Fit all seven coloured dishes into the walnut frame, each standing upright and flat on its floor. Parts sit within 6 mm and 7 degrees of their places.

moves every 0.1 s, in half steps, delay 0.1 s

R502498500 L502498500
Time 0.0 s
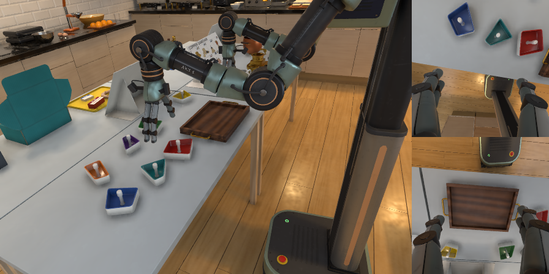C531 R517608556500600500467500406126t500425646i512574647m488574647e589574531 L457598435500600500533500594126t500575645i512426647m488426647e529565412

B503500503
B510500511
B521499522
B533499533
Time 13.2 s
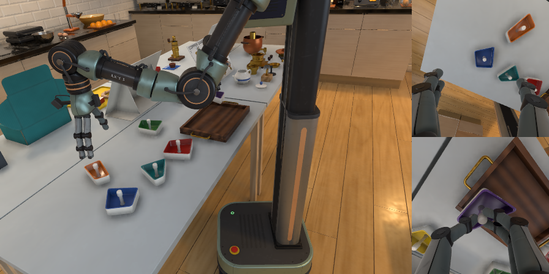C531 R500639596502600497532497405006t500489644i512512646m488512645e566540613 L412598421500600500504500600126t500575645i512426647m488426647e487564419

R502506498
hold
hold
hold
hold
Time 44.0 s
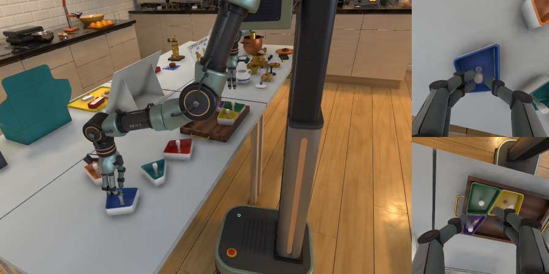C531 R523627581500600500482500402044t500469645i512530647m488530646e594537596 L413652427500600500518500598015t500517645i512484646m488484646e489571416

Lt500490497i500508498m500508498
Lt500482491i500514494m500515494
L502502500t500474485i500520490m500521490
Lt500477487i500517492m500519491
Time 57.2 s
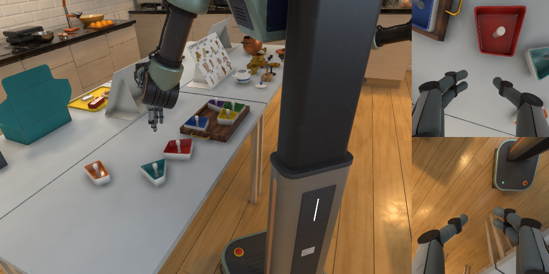C531 R627627508500600500406500467044t500469645i512530647m488530646e676537453 L432639509501600502492502400044t500531645i512470646m488470646e460571436

L397500413500464500500
L401498416498464500500
L401498416498464500500
L397498413498464500500
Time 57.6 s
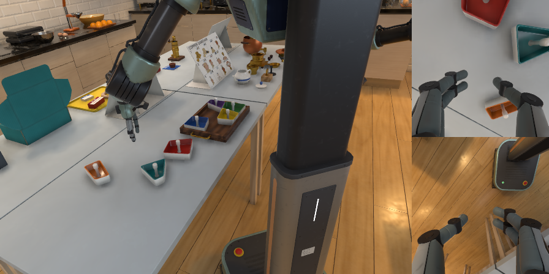C531 R627626507500600500406500467044t500469645i512530647m488530646e676537453 L411639492500600501518501402044t500531645i512470646m488470646e443560423

L399498415500464500500
L401500416500464500500
L408502420500466502500
L421506433500472502500
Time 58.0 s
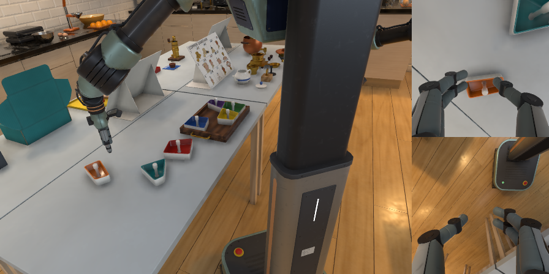C531 R627626508500600500406500467044t500469645i512530647m488530646e676537453 L390640474501600501543500410044t500531645i512470646m488470646e433548416

L444514453498480500500
L466520471498488500500
L487516487
L496508496500498502500
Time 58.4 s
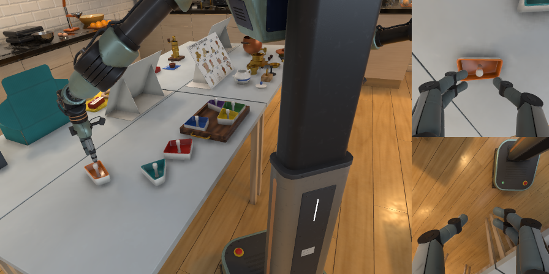C531 R627626507500600500406500467044t500469645i512530647m488530646e676537453 L379643466501600500554500416044t500531645i512470646m488470646e431546418

L502504498
hold
hold
hold
L500498500
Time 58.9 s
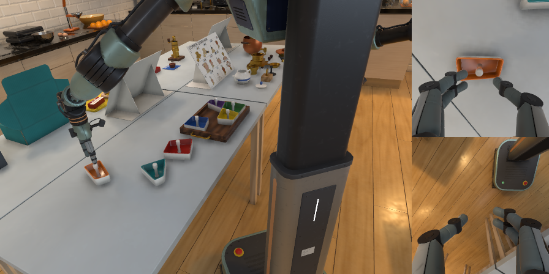C531 R627626507500600500406500467044t500469645i512530647m488530646e676537453 L379644465500600500555500416044t500531645i512470646m488470646e431547419

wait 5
L504498500
hold
hold
hold
L502512498t500492500i500508500m500508500
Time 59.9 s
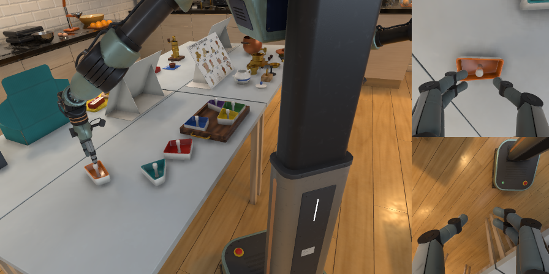C531 R627626508500600500406500467044t500469645i512530647m488530646e676537453 L379644466500600500555500416044t500531645i512470646m488470646e431547419

L502526498t500488500i500512500m500512500
L502540500m500512500
L500544500t500488500i500512500m500512500
L500538500t500497499i500502499m500502499
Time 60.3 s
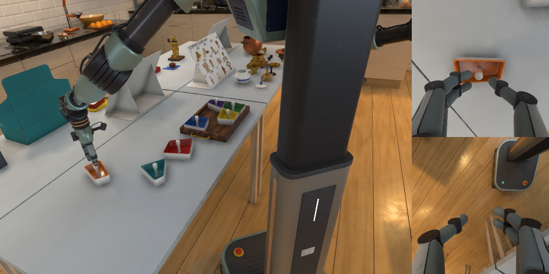C531 R627626507500600500406500467044t500469645i512530647m488530646e676537453 L380649465500600500555500416026t500522645i512479646m488479647e433550423

L502526498t500488496i500510497m500509497
L502512500t500496500i500505500m500505500
Lt500490497i500508498m500508498
Lt500482491i500513495m500515494
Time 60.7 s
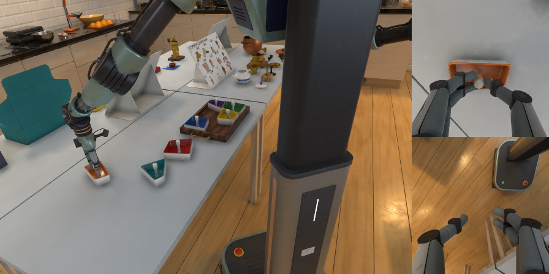C531 R627626508500600500406500467044t500469645i512530647m488530646e676537453 L380655466500600500555500416010t500513644i512487645m488485645e435554429

Lt500474485i500518491m500521490
Lt500478488i500514493m500519491
Lt500483492i500509497m500516494
Lt500485493i500507497m500515494
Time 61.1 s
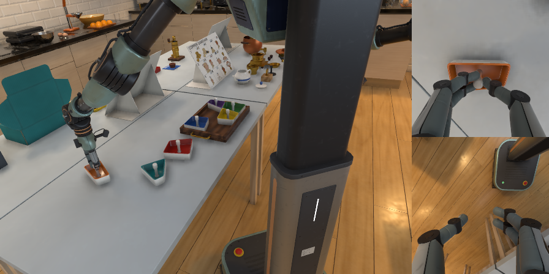C531 R627626508500600500406500467044t500469645i512530647m488530646e676537453 L380655466500600500555500416005t500511643i512491644m488487646e435554429

L500498498
L500496498i500507497
L500490498
L500478498
L500460498
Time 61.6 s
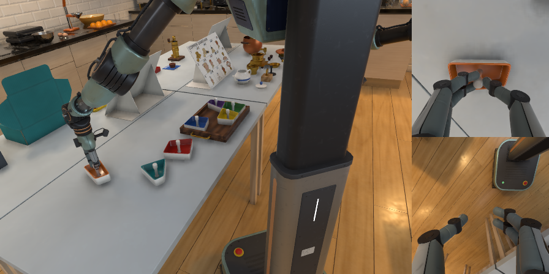C531 R627626508500600500406500467044t500469645i512530647m488530646e676537453 L380654466500600500555500416006t500511644i512491644m488486646e435553428

L500442498t500486494i500506498
L502428498t500485493i500507497
L502424498t500483492i500509497m500517493
L502432500t500482490i500511495m500518492
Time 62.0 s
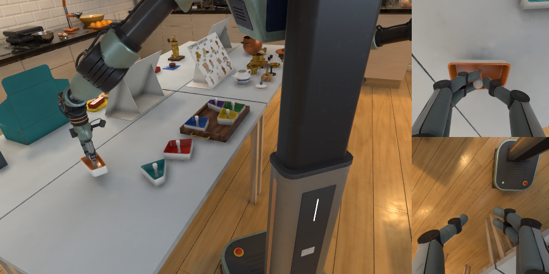C531 R627626508500600500406500467044t500469645i512530647m488530646e676537453 L380642465500600500555500416006t500511644i512491645m488486646e431547419

L502446500t500481490m500519491
L502464500m500519492
L502480500t500482491i500510496
hold
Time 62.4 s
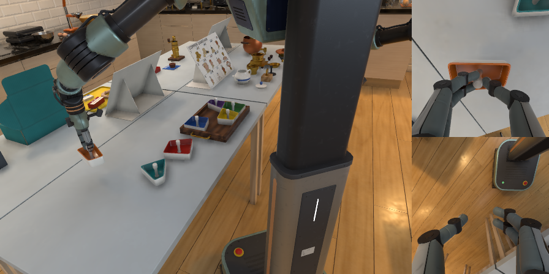C531 R627626507500600500406500467044t500469645i512530647m488530646e676537453 L380633465500600500555500416005t500511644i512491645m488486646e426537413

hold
Lt500483492
hold
Lt500484492i500509496m500518492 B501498502
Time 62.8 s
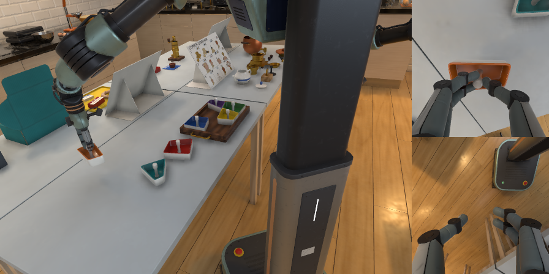C531 R627626508500600500406500467044t500469645i512530647m488530646e676537453 L380633466500600500555500416005t500511644i512491645m488486646e426537413

Li500508497 B504492506
Lt500485493m500517493 B508482512
Lt500486493i500507497 B513472519
Lm500516493 B518463526
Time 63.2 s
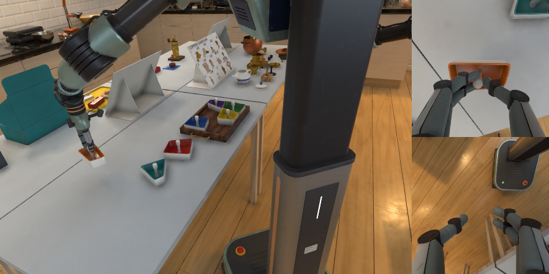C531 R628626512501600500406501465044t500469645i512530647m488530646e678537458 L382634464501600500557500418005t500511644i512490645m488486646e429537413

B522456532
B525449537
Lt500487494i500506498 B527445539
L500498500 B529441542
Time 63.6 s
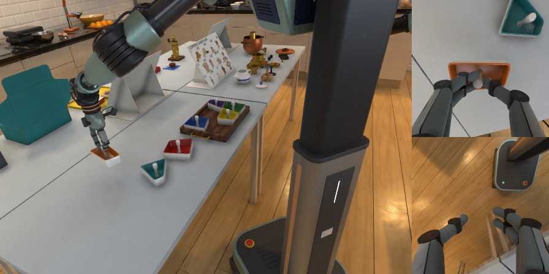C531 R637627534500600500410500456044t500469645i512530647m488530646e690537482 L397633462500600500564500423006t500511644i512490645m488486646e446537415

B531438545
B532437546
B532436546
B530440543
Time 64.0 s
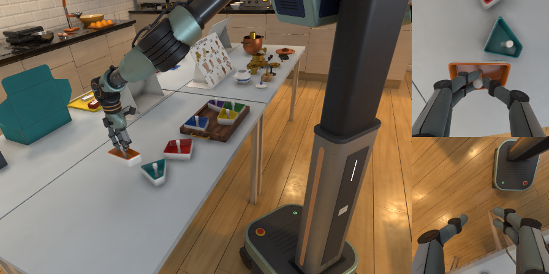C531 R644626563500600500417500444044t500469645i512530647m488530646e704537518 L416633461500600500574500433006t500511644i512490645m488486646e470537421

B528444540
B527447539
Lt500488494i500505498m500515493 B523454534
B518462527
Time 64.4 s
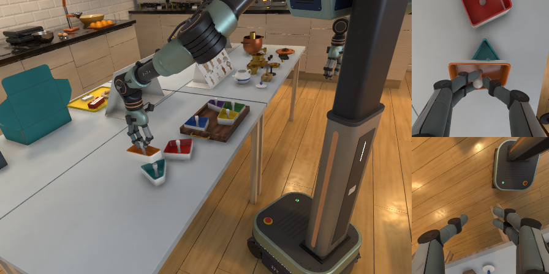C531 R648627591500600500424500435044t500469645i512530647m488530646e712537554 L432633463500600500581500441006t500511644i512490645m488486646e492537429

B514469522
B510479515
B505489508
hold
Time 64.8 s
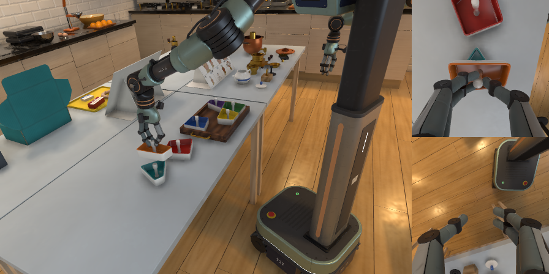C531 R649627605500600500428500431044t500469645i512530647m488530646e715537574 L441632465500600500584500446006t500511644i512490645m488486646e504537435

hold
hold
hold
hold
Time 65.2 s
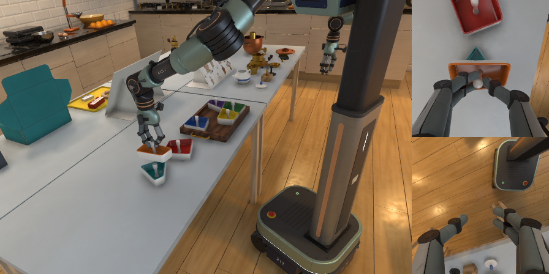C531 R648626604501600500428500431044t500469645i512530647m488530646e715537575 L440633464500600500584500446006t500511644i512490645m488486646e504537435

hold
L507496513500510500500
L514498523500522500500
L524498546500540500500
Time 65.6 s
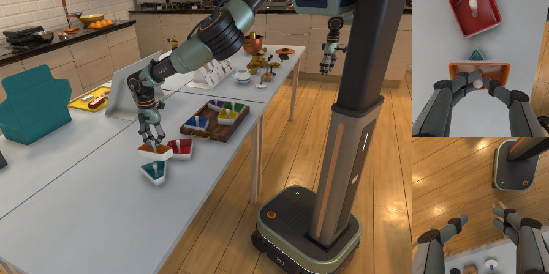C531 R648626605500600500428500431044t500469645i512530647m488530646e715537575 L441633466500600500582500442006t500511644i512490645m488486646e504537435

L533496567500558500500
L543496590500576500500t500487494i500506498m500516493
L548496602500586500500
L551498609500590498500
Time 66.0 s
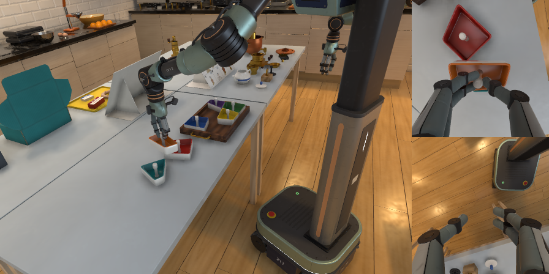C531 R648626604500600500428500431044t500469645i512530647m488530646e715537575 L448633481500600500549500413006t500511644i512490645m488486646e507542437

L551496609500592498500
L550498604500590498500
L551498607502592498500
L551498607502592498500
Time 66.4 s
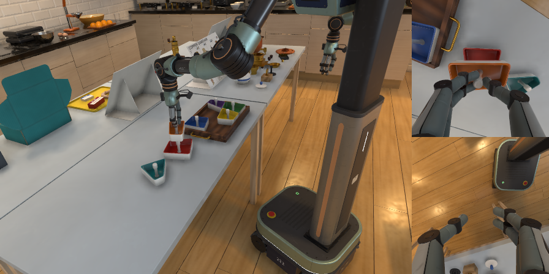C531 R648626605500600500428500431044t500469645i512530647m488530646e715537575 L459633503502600499485499401006t500511644i512490645m488486646e512555448

L550496604502590500500t500488494i500505498
L551496607502592500500
L551496607502592500500
L550498604502592498500
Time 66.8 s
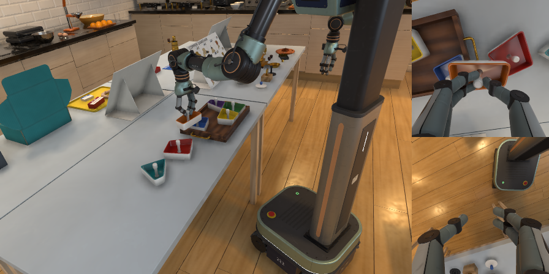C531 R648626605500600500428500431044t500469645i512530647m488530646e715537575 L469633526502600500428501431006t500511644i512490645m488486646e520567465

L550498604502592498500
L550498602502590498500
L550498602502590500500
L546502594502584500500
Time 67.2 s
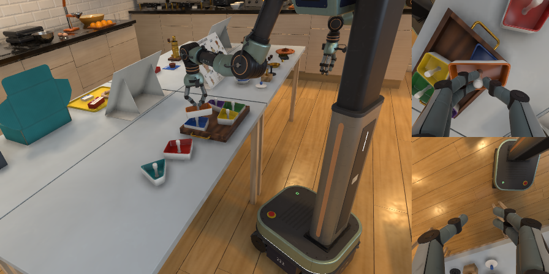C531 R648626605500600500428500431044t500469645i512530647m488530646e715537575 L479633548503600499401503489006t500511644i512490645m488486646e529573486

L539510582502572500500
L527522556502552498500
L517530536502532498500
L507526511500514500500
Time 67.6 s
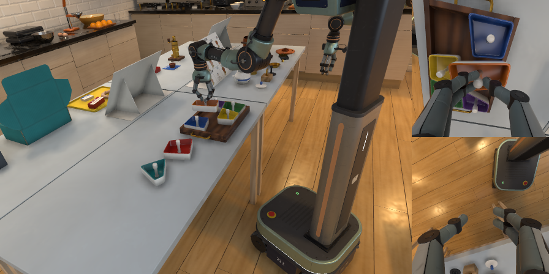C531 R649627605500600500428500431044t500469645i512530647m488530646e715537575 L487637563503600499406504535006t500511644i512490645m488486646e536573502

L502516500
L500506498
L500500498502500500500
hold
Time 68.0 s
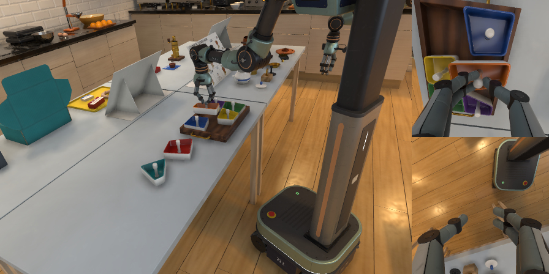C531 R649627605500600500428500431044t500469645i512530647m488530646e715537575 L487640564503600498408503538006t500511644i512490645m488486646e536572504

hold
hold
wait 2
L498498494
hold
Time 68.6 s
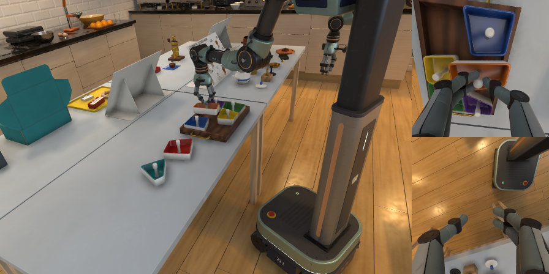C531 R649627605500600500428500431044t500469645i512530647m488530646e715537575 L487640564503600499408503538006t500511644i512490645m488486646e536573504

hold
hold
L500500496498500500500
L500502494496500502500
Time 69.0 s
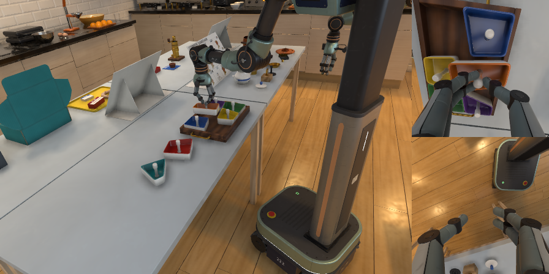C531 R649627605500600500428500431044t500469645i512530647m488530646e715537575 L487640564503600499408503538006t500511644i512490645m488486646e536573504

L498508494
L498512496498502502500
L498520496
L500524498
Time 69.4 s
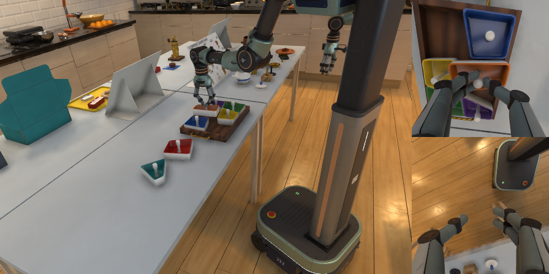C531 R649627605500600500428500431044t500469645i512530647m488530646e715537575 L486643563502600497408503539006t500511644i512490645m488486646e536572504

L500526498
L500526498
L502522498
L502518498
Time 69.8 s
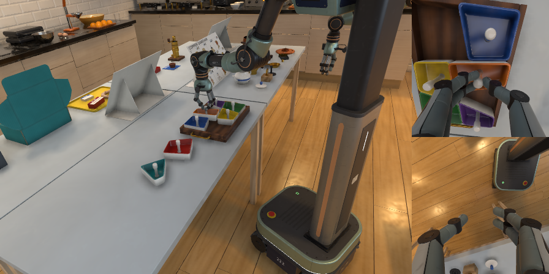C531 R649627605500600500428500431044t500469645i512530647m488530646e715537575 L486648563502600496408503539006t500511644i512490645m488486646e535572506

L500512498
L500506498i500504499
hold
hold
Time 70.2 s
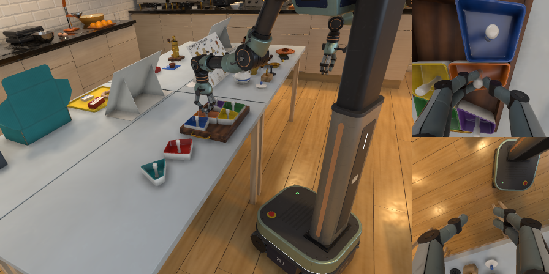C531 R649627605500600500428500431044t500469645i512530647m488530646e715537575 L487652563502600496408503539006t500511644i512490646m488486646e535572506

L500500498t500494497i500502499m500509496
L500500498500498500500t500499500i500500499m500501500
Lt500501500i500498500m500498500
L500496498t500503500i500497500m500497500
L500490498t500504500i500496501m500496500
L500478498t500509500i500489500m500492500
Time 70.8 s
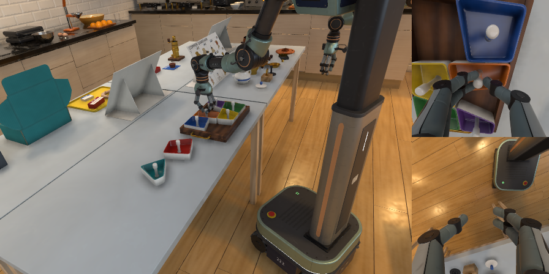C531 R649627605500600500428500431044t500469645i512530647m488530646e715537575 L486652563502600496408503538010t500513644i512489645m488484646e535572506

L500458498t500516501i500479500m500484500
L500442494i500483500m500488500
L495448484t500510501i500490501
L486468471m500498500
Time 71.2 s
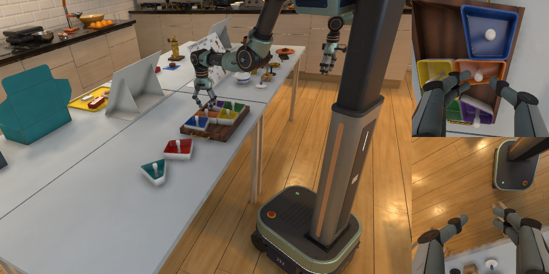C531 R649627605500600500428500431044t500469645i512530647m488530646e715537575 L487644563502600497408503538038t500527645i512472646m488471646e536572504

L473486444
L461494418502498500500t500501500
L450498396502496500500
L446498381502494500500
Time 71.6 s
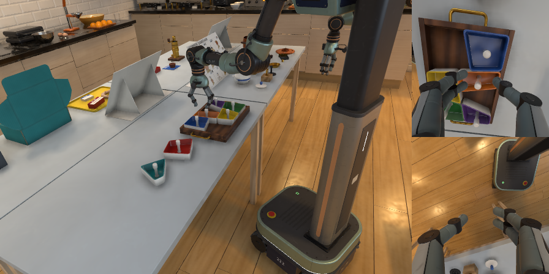C531 R649627605500600500428500431044t500469645i512530647m488530646e715537575 L482640553501600497408502538044t500531646i512470647m488469646e533574495

L442500377502494500500
L442500379502496500500
L444498379502496502500
L446498381502496502500
